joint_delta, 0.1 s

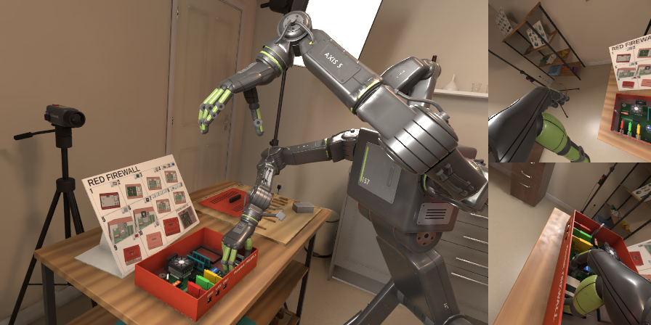R joints 65 38 -93 102 43 -43 49, 480 -52 27, -3 11 -99, 84 55 3, 43, tips 15 18 125, 24 76 125, 6 75 126, -10 40 66, -22 39 59. L joints 111 23 -69 72 71 -98 45, 578 121 479, 0 0 -100, -100 0 0, 96, tips 15 12 123, 21 -106 124, 4 -106 125, -13 -107 122, -28 -104 102. Torso joints 442. Base. Camera 708 723 568, -25 -93 -25, -97 23 11

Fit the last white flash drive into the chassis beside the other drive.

R498499500498498501500499t500500500i500500500m500501499r500500499l500500500 L500500500499500500500500 B500500500
